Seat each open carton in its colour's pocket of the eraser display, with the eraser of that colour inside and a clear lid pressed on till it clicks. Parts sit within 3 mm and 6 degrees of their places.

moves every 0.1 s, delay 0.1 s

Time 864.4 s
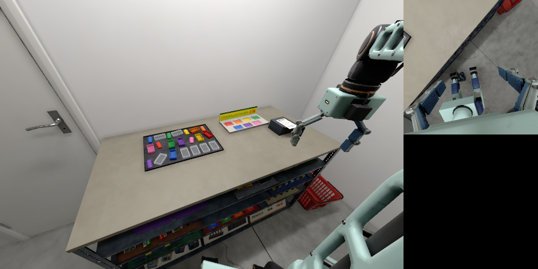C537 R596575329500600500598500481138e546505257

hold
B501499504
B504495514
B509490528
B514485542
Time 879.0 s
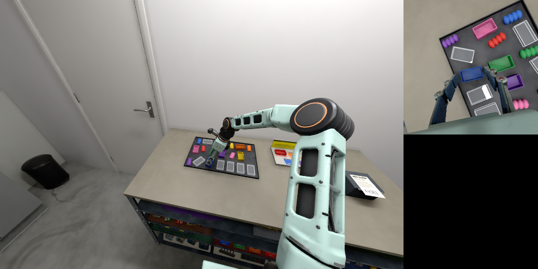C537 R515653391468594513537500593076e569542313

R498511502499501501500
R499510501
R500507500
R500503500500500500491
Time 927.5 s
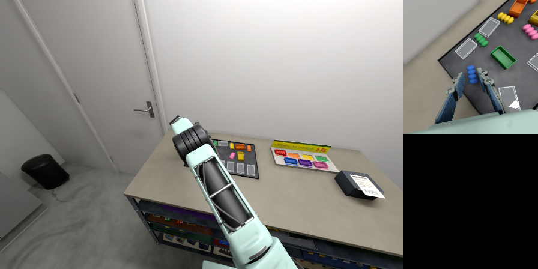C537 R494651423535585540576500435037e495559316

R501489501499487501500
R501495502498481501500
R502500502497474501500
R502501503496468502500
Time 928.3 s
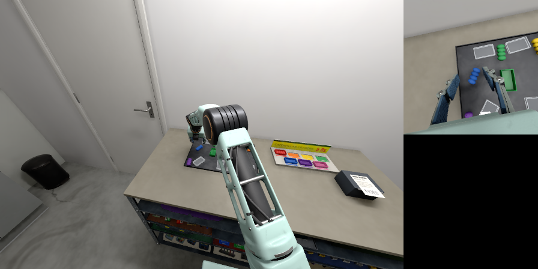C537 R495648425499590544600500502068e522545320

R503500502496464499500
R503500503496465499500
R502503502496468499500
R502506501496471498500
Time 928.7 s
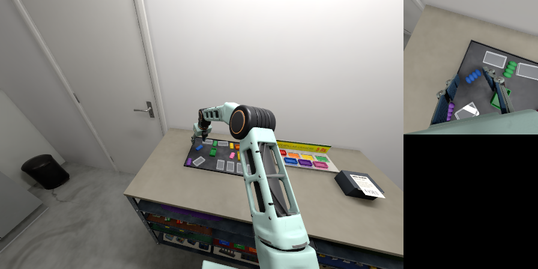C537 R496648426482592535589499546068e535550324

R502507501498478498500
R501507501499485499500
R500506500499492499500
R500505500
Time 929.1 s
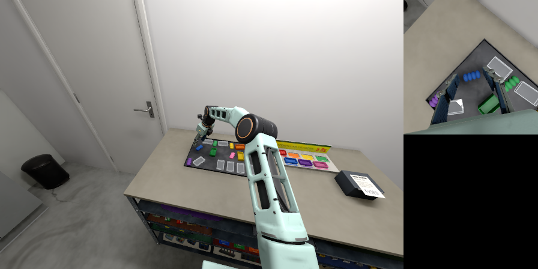C537 R497650426474594524568500573068e541560329

R500502500500499500500
hold
hold
hold
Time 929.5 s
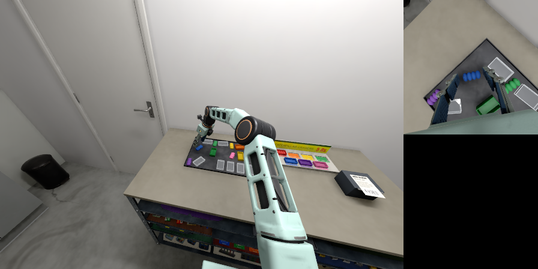C537 R497651426474594522566500575068e541561330

R499508499500503500500
R499515499500504500500
R499518499500503499500e501505501
R499514500
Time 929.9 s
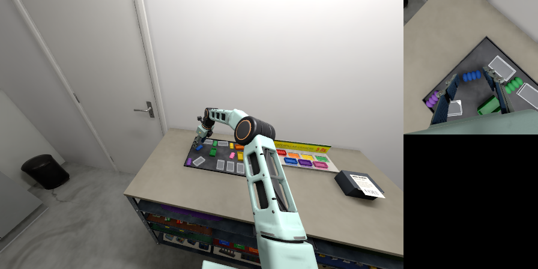C537 R496656426475594523568500573068e541563330

R499509500
R500506500500500500485
hold
hold
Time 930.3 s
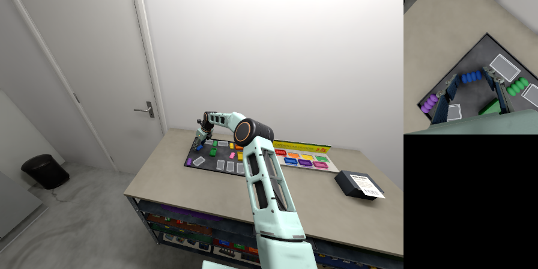C537 R496659426476594523569500572063e541564331

hold
R500499500
R500496500
R500491500
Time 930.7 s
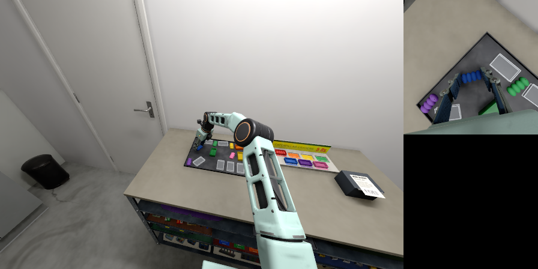C537 R496659426476594523569500572056e541564331

R501485499
R504481499500501500500
R513479497500503500500
R525480494500505500500
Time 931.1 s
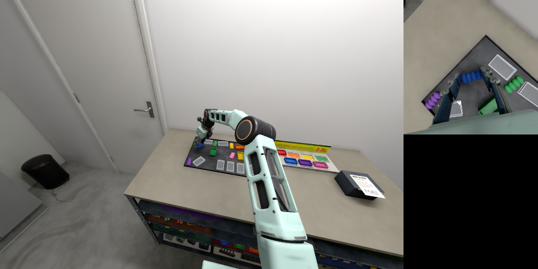C537 R497654425476594524569500572056e541561329

R542483490500508500500
R554488487500511501500
R563494485500513501500
R567498484499513500500
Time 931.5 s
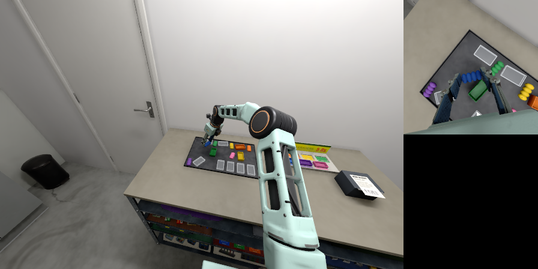C537 R517646421479594528579500561056e554547321

R569500484499513500500
R569500484499513500500
R569501484499514500500
R569500484500514499500
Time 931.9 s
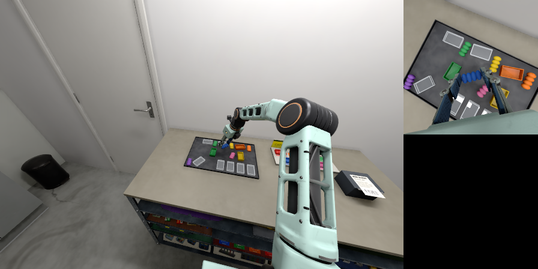C537 R547646414484594531590500544056e566540313

R568500484500513499500
R570500483499514500500
R568500484499514500500
R569500484500514499500
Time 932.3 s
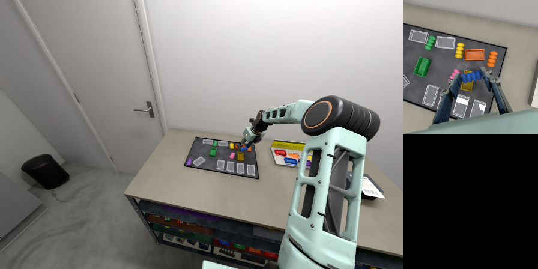C537 R576646407491594533597501525056e575538306

R568500484500514500500e524502486
R569500483500514500500
R570500483500514500500
R568500484500513499500
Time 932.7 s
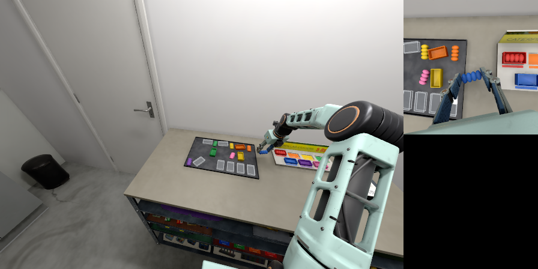C537 R606646399498594534600501504056e585539300

R565502485499513499500
R562503486500513500500
R549505489500510500500
R536507491500507499500
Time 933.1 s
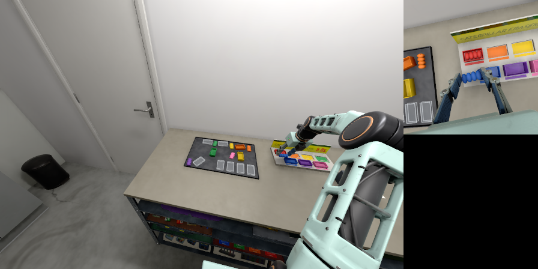C537 R633647393504594534599501485056e593545299

R519508496500504499500
R508508498
R503506500
R501504500
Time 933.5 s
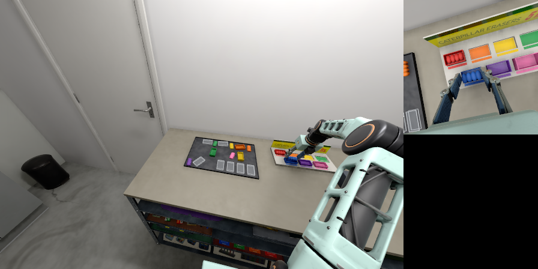C537 R641651391506594533598500481056e595548299

hold
R499501500
hold
hold
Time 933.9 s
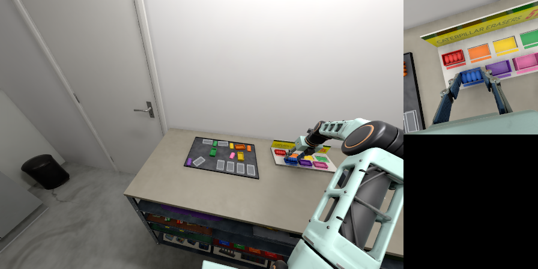C537 R641651391507594533598500481056e595548299

R500501502
R500503503
R500504503
R500504501
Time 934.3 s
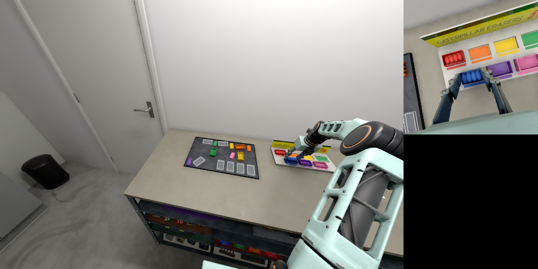C537 R641652392507594533598500481056e595549300

hold
R500501499500500500505
hold
hold
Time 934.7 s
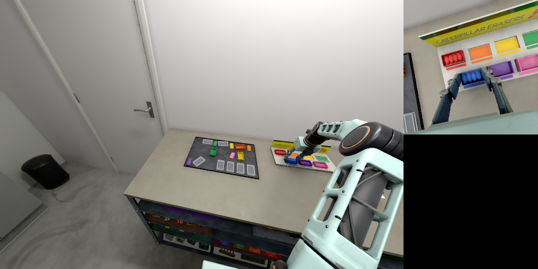C537 R641653392507594533598500481061e595550300

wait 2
R500498500
R500495500
R497491500
R492489500500499500517
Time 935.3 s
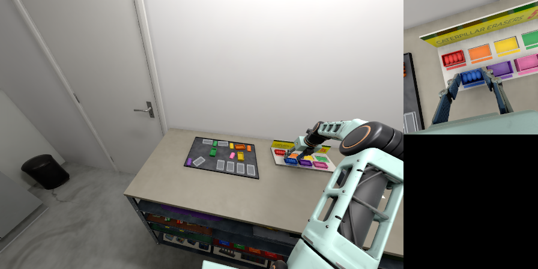C537 R641651392507594533598500481061e595548300

R479489501500496500500
R466490501500494500500
R451494501500491500500
R441497501500489500500
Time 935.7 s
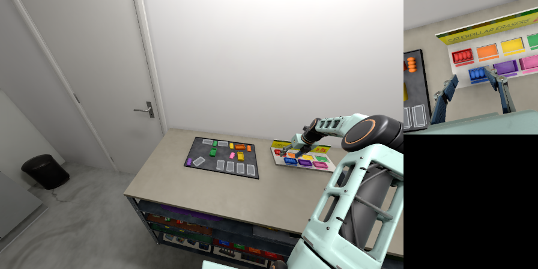C537 R630647392505594534599500487078e590541298

R433499502500487501500
R432500501500487501500
R432500501500487500500
R433500501500487500500
